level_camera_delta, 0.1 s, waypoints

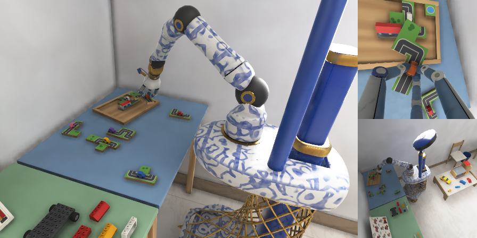R -124 593 1229, -19 90 39, 89 -1 46, 8, tips 0 -25 146, 5 0 147, -5 0 147. Base. Camera 1436, 4 51 86, 100 -7 0

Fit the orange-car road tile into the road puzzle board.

R460500610501451504516t500518492i472487478m527487478 B500500500
